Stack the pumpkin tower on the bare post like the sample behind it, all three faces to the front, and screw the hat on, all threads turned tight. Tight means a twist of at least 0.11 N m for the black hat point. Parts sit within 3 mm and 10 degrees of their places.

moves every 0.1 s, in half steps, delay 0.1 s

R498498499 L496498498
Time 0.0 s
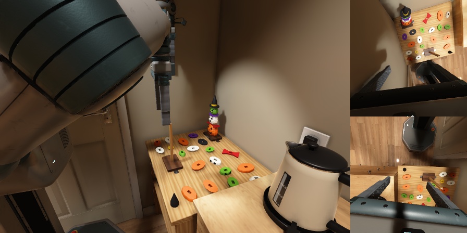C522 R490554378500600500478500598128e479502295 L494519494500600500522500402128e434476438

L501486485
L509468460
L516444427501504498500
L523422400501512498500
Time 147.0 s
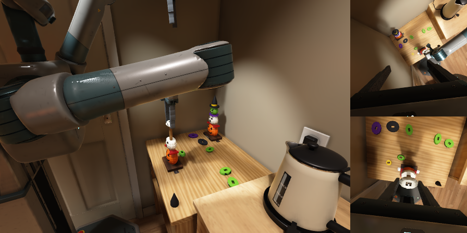C522 R493589433500600500532500405065e522512353 L501473483507600499491500400128e431443441

R498582499
R498588499e505550506
R498584499
R498566499
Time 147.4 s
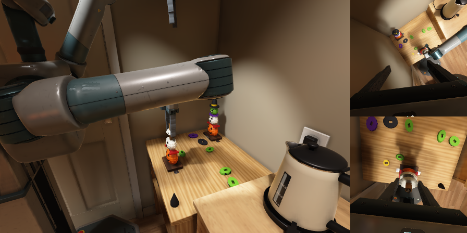C522 R493601433500600500532500405065e523519354 L501473483507600499491500400128e431443441

R497546500
R498526499
R497512498501500498510
R498502499501500498509
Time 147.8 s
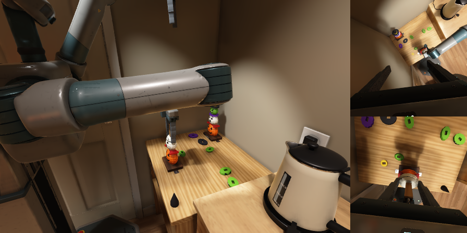C522 R493609432500600500532500405066e523524355 L501473483507600499491500400128e431443441

hold
R497498500
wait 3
R523490512500498500500
R551482529500494497500
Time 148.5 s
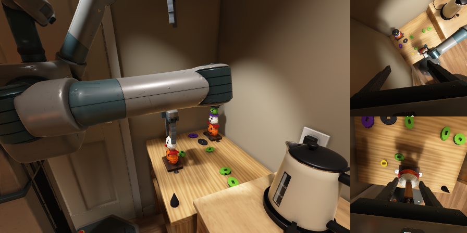C522 R493609432500600500532500405074e523524355 L501473483507600499491500400128e431443441

R582480554503482492500
R599486575506470485500
R603506593511456478500
R593526606515444474511
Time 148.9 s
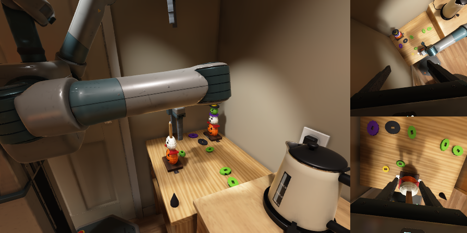C522 R503607439503600502539500408074e522523358 L501473482507600499491500400128e431443441

R578548612520438470500
R565562617523434470500e488550546
R554572621526432472500e486562545
R547574623526432475500e484568541
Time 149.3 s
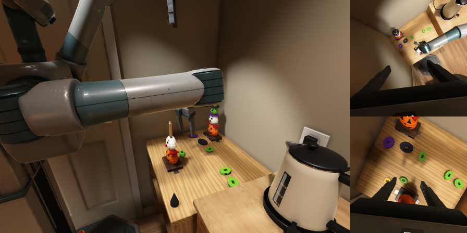C522 R517613456514598513565501424085e520528365 L501473483507600499491500400128e431443441

R540574626530432477500e484576538 Le508506509
R538570629532432481500
R533566633533432483500
R530560636532432487500
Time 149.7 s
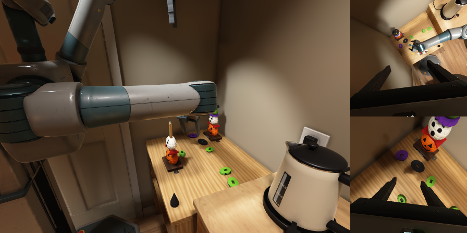C522 R524624475517593532588501452085e518538372 L501473483507600499491500400128e431443441

R525554639530440490500
R524550638526450492500
R517544623521466496500
R510536603515480496500
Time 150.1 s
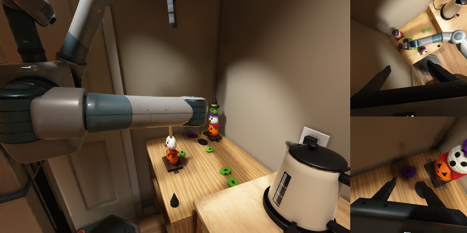C522 R529633496507586550599501484085e511552381 L501473483507600499491500400128e431443441

R503526570510490497500
hold
hold
hold
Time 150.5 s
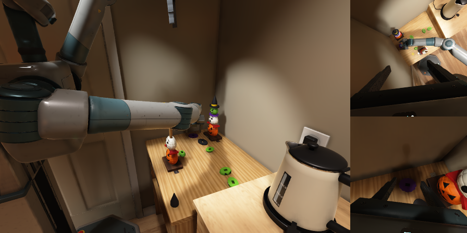C522 R530639510503583555600501493085e501560394 L501473483507600499491500400128e431443441

hold
hold
hold
hold
R497496498
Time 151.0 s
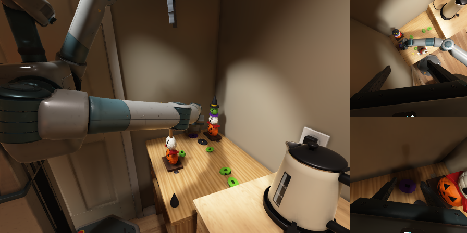C522 R530639510504583556600500493085e501561395 L501473483507600499491500400128e431443441

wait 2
R497510498
R495522496
R495534496
R495534496
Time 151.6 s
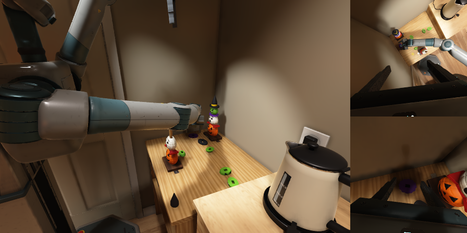C522 R530640510504583556600500493085e500561395 L501473483507600499491500400128e431443441

R497526498
R498518496
hold
hold
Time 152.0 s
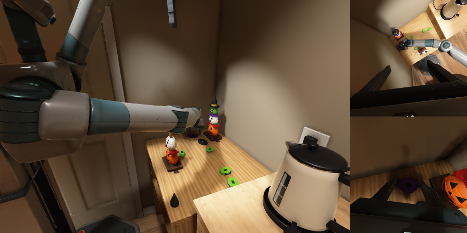C522 R530645510504583556600500493085e498565396 L501473483507600499491500400128e431443441

hold
R498498496500500500477
hold
hold
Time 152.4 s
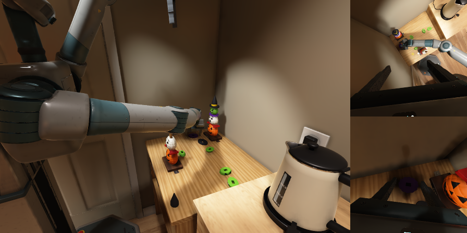C522 R530646510504583556600500493076e498565396 L501473483507600499491500400128e431443441

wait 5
R500496497
hold
hold
hold
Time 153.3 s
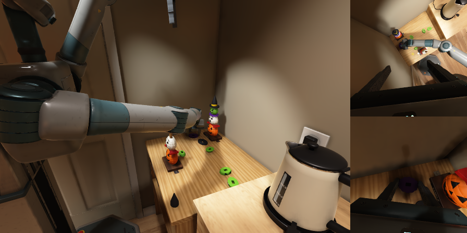C522 R530646510503583556600500493068e497565396 L501473483507600499491500400128e431443441

R494466491500496500500
R492432484500490500500
R488394463500478500500
R479374444500462500500
R474368425500442500500
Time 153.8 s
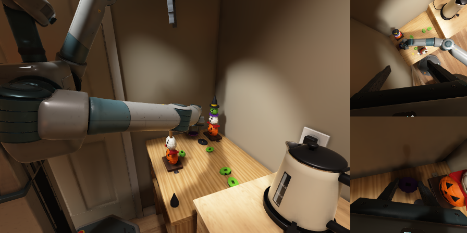C522 R529639509502583556600500498068e502561392 L501473483507600499491500400128e431443441

R469370414500426500500
R464378408499416502500
R461384403499410502500
R459390399499408502500
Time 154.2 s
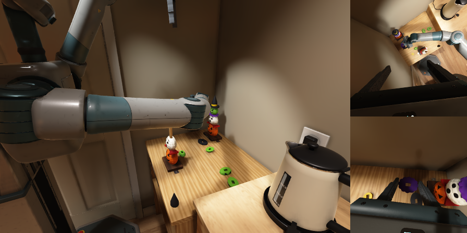C522 R526619497484583553595499530068e512552380 L501473483507600499491500400128e431443441

R458394396499408502500
R458398393499408502500
R454400392499406502500
R450404390500406503500
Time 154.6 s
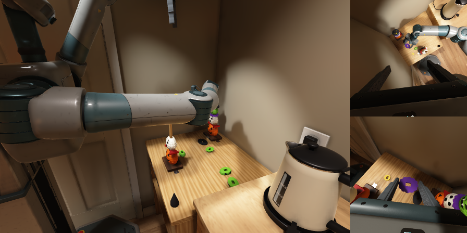C522 R520603481462584539571499571068e516545375 L501473483507600499491500400128e431443441

R446408389500406503500
R442412388500408503500
R434418388499408502500
R427426385499410502500e505460494
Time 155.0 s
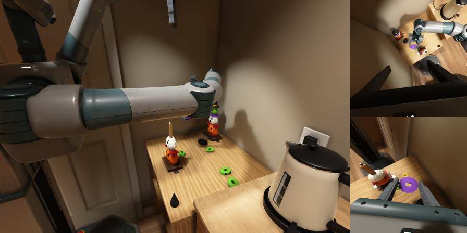C522 R512589465448584517529499596068e517538374 L501473483507600499491500400128e431443441

R418438383499414502500e509444482 Le506502505
R415452381498426503500e515434461
R415468381498442503500e519444444
R428486393498462503500e520470440
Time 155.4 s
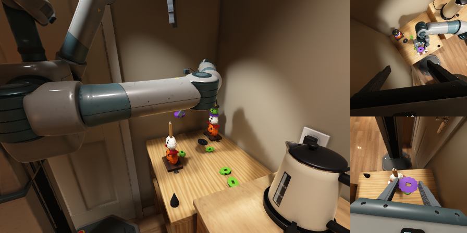C522 R501579447446584492484499599068e519530370 L501473483507600499491500400128e431442440

R443500412498478503500e517490440
R463506442e512506461
Re506506479
hold
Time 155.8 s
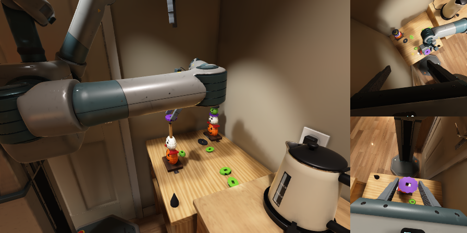C522 R492578433448583482468500595068e522526360 L501473482507600499491500400128e431443441

R495500496
hold
hold
hold
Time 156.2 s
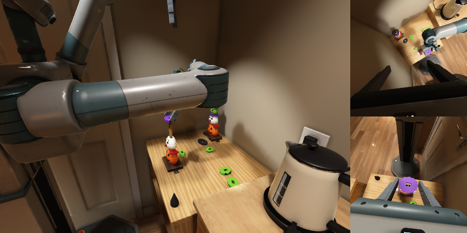C522 R491579432447583481467500594068e522526359 L501473483507600499491500400128e431443441

hold
hold
R499500502
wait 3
R497508500
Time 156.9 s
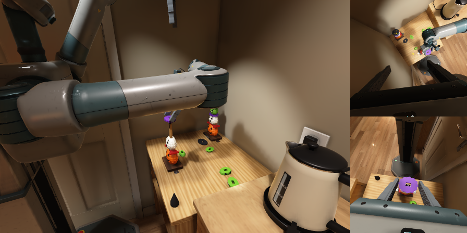C522 R491579432447583481467500594068e522526359 L501473483507600499491500400128e431443441

R497518500
R497526500
R497526500
R497524500
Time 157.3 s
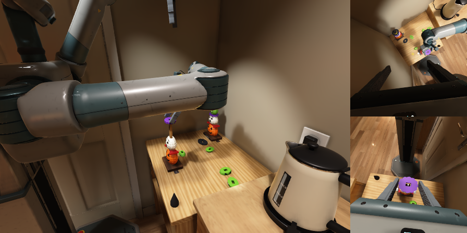C522 R491582432447583481467500594068e522527360 L501473483507600499491500400128e431443441

R498524499
R498528499
R498538499
R498556499
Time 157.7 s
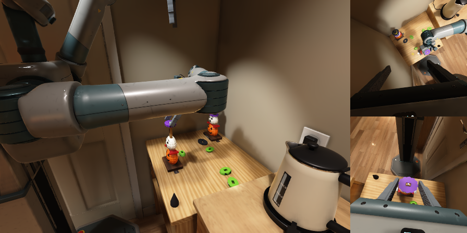C522 R491586432447583481467500594068e522530360 L501473483507600499491500400128e431443441

R498572499
R498578499
R498574499
R497558500
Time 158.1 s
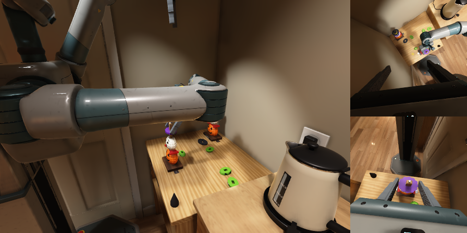C522 R491597432447583481467500594068e522536360 L501473483507600499491500400128e431443441

R497542500
hold
R498510499501500498513
R498504499
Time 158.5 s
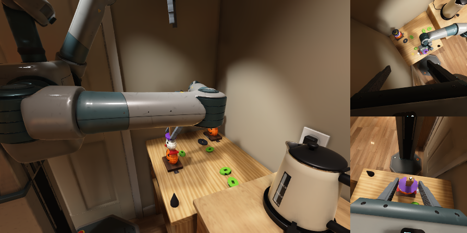C522 R491603432447583481467500594069e522541360 L501473483507600499491500400128e431443441

hold
hold
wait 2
R526498509e496492515
R558500519500498497500
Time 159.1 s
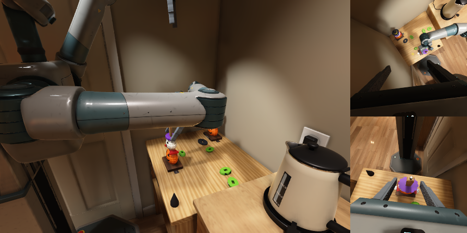C522 R491604432448583482467500594081e522541359 L501473483507600499491500400128e431443441

R596508535504492488500
R622522544508486479477
R635538554514480468500
R637552558519474459500
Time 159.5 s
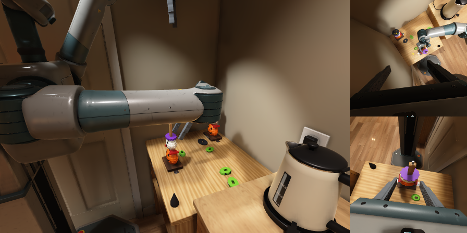C522 R503605436451585482464500593063e520540365 L501473483507600499491500400128e431443441

R634564561522470454500
R630572563523468452500
R626582565525468454500
R619588568527468455500
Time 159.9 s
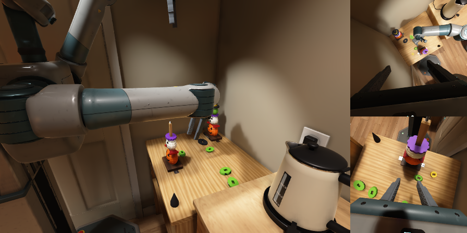C522 R524614446472595486451499587058e517540375 L501473483507600499491500400128e431443441

R613596566526472459500
R604600561523476467500
R586596552517484478500
R568582539511490486500
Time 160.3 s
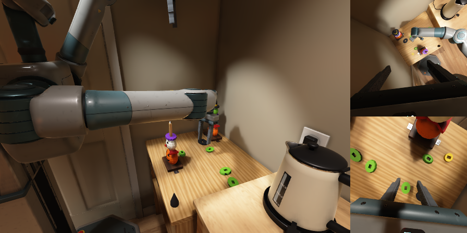C522 R542629456494600496439500579058e512546382 L501473483507600499491500400128e431443441

R542556524
R522530511
hold
hold
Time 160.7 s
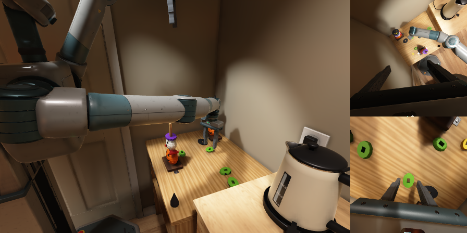C522 R551640461499600500435500576058e505553392 L501473483507600499491500400128e431443441

hold
hold
R496514499
R495528496
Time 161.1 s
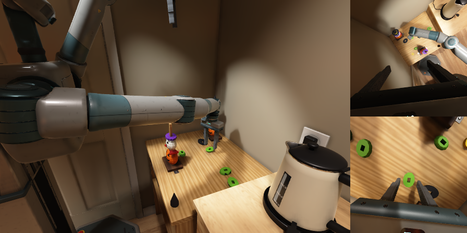C522 R551640461500600500435500576058e505553392 L501473483507600499491500400128e431443441

R494536498
R495534496
R495528496
R496518495
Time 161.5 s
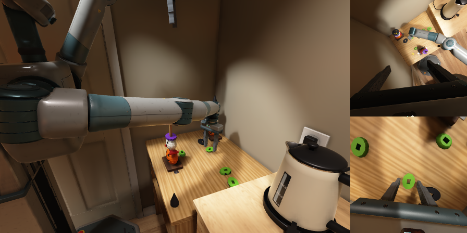C522 R551645462500600500435500576058e502556394 L501473483507600499491500400128e431443441

hold
R495502496
hold
hold
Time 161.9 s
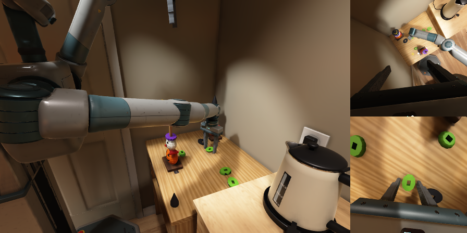C522 R551648462500600500435500576058e501558396 L501473483507600499491500400128e431443441

R495498496500500497480
hold
hold
R495496496500500500500
